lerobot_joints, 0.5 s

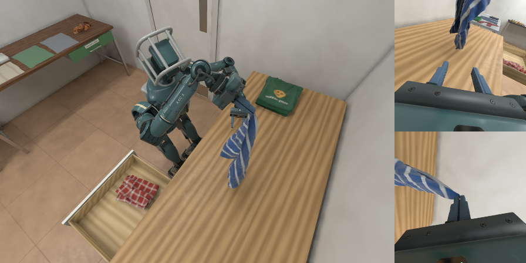R joints 129 26 -69 70 74 -90 -74, 559 -144 1449, 86 12 -50, 42 40 81, 2. L joints 61 70 -79 116 135 -21 -67, 453 131 965, 37 -87 -34, -92 -39 0, 55. Torso joints 377. Base. Camera 646 -567 1902, -34 46 -82, 83 55 -4
{"right_j1.pos": 128.7, "right_j2.pos": 25.7, "right_j3.pos": -68.8, "right_j4.pos": 69.9, "right_j5.pos": 73.6, "right_j6.pos": -89.5, "right_j7.pos": -74.0, "right_grip.pos": 2, "left_j1.pos": 61.1, "left_j2.pos": 69.7, "left_j3.pos": -79.3, "left_j4.pos": 116.2, "left_j5.pos": 135.3, "left_j6.pos": -21.2, "left_j7.pos": -66.9, "left_grip.pos": 50, "t1.pos": 377.1, "forward.pos": 0.0, "left.pos": 0.0, "turn_left.pos": 0.0}

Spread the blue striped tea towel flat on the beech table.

{"right_j1.pos": 128.7, "right_j2.pos": 25.7, "right_j3.pos": -68.8, "right_j4.pos": 69.9, "right_j5.pos": 73.6, "right_j6.pos": -89.5, "right_j7.pos": -74.1, "right_grip.pos": 0, "left_j1.pos": 61.1, "left_j2.pos": 69.7, "left_j3.pos": -79.3, "left_j4.pos": 116.2, "left_j5.pos": 135.3, "left_j6.pos": -21.2, "left_j7.pos": -67.0, "left_grip.pos": 50, "t1.pos": 377.2, "forward.pos": -0.2, "left.pos": 0.0, "turn_left.pos": 0.0}
